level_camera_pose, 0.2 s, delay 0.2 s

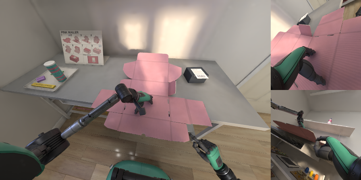R 292 560 133, -52 33 79, -18 -94 28, 0, tips 33 78 94, 28 110 121, 5 40 64, -9 37 59, -22 38 54. L 38 468 295, 0 100 2, -81 1 -59, 96, tips 15 12 123, 21 -106 124, 4 -106 125, -13 -107 122, -28 -104 102. Base. Head 10 38. Camera 1264, -2 73 68, 100 3 0
R573640283448533579482406528000t500500500i500500500m500500500r500500500l500500500 L509617324500600502419501441096t500500500i500500500m500500500r500500500l500500500 B500500500 E500500

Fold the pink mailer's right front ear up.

R563633286446541574476409533000i500500499 L509619324497600500419498441096t500499501m500505502
